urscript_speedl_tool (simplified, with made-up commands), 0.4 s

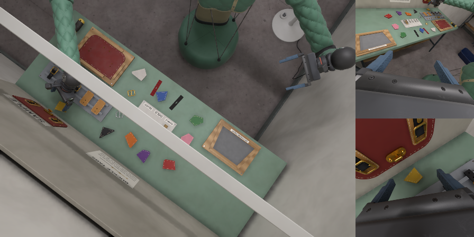R -610 1179 188, -63 67 -39, -52 0 85, 110. L 476 964 264, -83 54 -16, -24 -7 97, 110. Base. Camera 1259, 1 100 8, 100 -1 0

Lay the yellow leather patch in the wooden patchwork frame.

right: speedl(in_tool([-0.028, -0.029, 0.084, -0.04, 0.00, 0.03]), a=5)
right: rq_move(42)
left: speedl(in_tool([0.000, -0.001, 0.000, 0.00, 0.00, 0.00]), a=5)
left: rq_move(0)
set_base([0.000, 0.000, 0.000])
